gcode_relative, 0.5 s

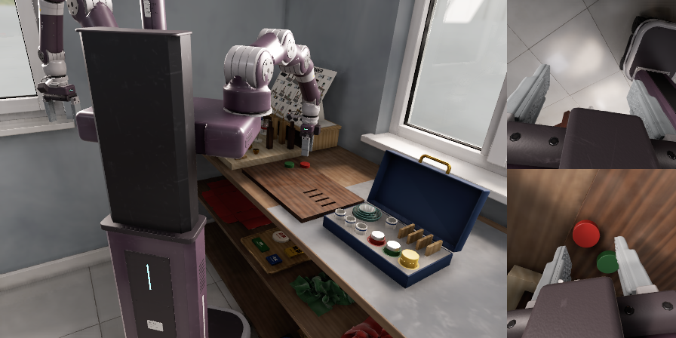R 563 -328 97, -1 -1 -100, -98 17 1, 54. L 204 517 257, 0 0 -100, 0 -100 0, 94. Base. Camera -825 -400 645, 89 19 -42, 22 -97 3

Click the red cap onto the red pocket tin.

T1 G91 G1 X7.8 Y3.6 Z-28.4
